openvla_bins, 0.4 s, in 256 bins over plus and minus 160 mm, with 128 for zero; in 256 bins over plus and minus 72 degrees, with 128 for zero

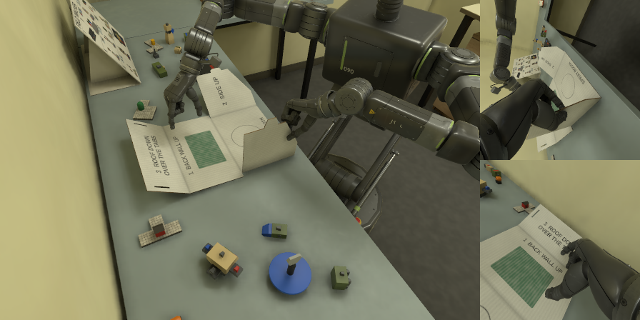R -166 -126 949, 11 79 61, -76 46 -45, 57, tips 15 -2 124, 15 96 125, 6 44 74, -10 40 66, -21 39 60. L 137 -75 885, -49 72 48, 40 68 -61, 0, tips 15 -35 123, 17 -47 123, 6 -45 63, -10 -43 56, -22 -42 51. Base. Camera 714, 0 -67 -74

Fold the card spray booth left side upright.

123 129 122 127 129 129 151 128 128 128 128 128 128 128 128 128 128 128 128 128 128 128 128 128 128 128 128 128 0 128 128 128 128 128 128 128 128 128 128 128 128 128 128 128 128 128 128
